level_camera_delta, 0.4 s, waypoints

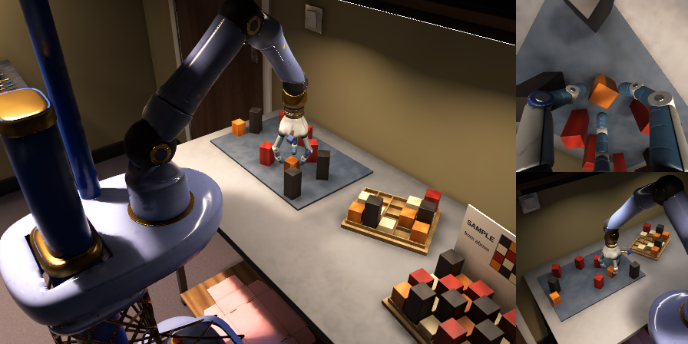R 94 747 1165, 0 100 0, -77 0 64, 55, tips 0 -35 146, 31 18 146, -31 18 146. Base. Camera 817, -1 57 82, 100 2 0

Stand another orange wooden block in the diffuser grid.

R500515500500500500499t500500500i501500500m500500500 B500500500
